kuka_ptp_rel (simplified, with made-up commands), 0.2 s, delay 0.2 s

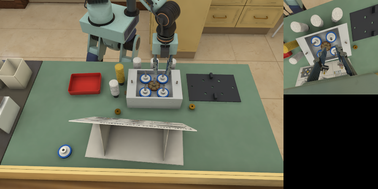R joints -33 31 39 100 -22 56 60, 259 437 175, 0 1 -100, -35 94 1, 37. Torso joints 349. Camera 838 583 858, -51 -22 -83, -39 92 0

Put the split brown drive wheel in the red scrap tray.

PTP_REL {A1 0.44, A2 -0.06, A3 -0.20, A4 0.69, A5 -0.04, A6 -0.75, A7 -0.38}
